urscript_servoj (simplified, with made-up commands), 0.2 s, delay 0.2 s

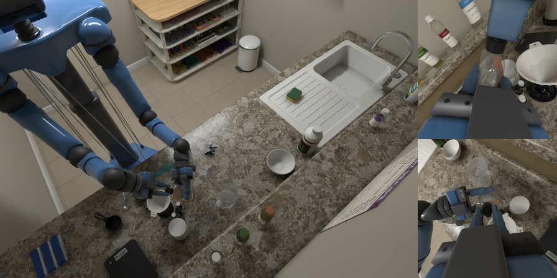R joints -18 55 69 25 -91 -20, 725 95 305, 33 55 -77, 75 -64 -14, 24. L joints 5 28 84 49 -55 -87, 765 140 227, 78 -55 -29, -59 -52 -61, 41. Torso joints 761. Base. Camera 1103 79 1215, -43 28 -86, 61 79 -4
right: servoj([-0.3179, 0.9521, 1.2086, 0.4340, -1.5931, -0.3577])
right: rq_move(191)
left: servoj([0.0912, 0.4908, 1.4617, 0.8526, -0.9644, -1.5124])
left: rq_move(143)
set_torso([0.761])
set_base([0.000, 0.000, 0.0000])

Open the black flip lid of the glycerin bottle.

right: servoj([-0.3178, 0.9705, 1.2069, 0.4344, -1.6060, -0.3517])
right: rq_move(205)
left: servoj([0.0917, 0.4897, 1.4632, 0.8523, -0.9653, -1.5143])
left: rq_move(157)
